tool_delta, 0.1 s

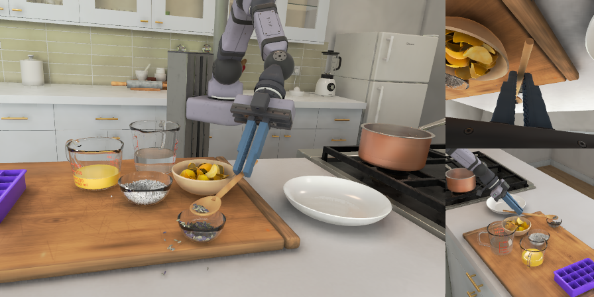R 54 218 626, -29 72 -63, 91 0 -42, 10. Camera 303, 2 27 96, 100 -6 0

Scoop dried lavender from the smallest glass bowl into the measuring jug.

R499500498500499500490
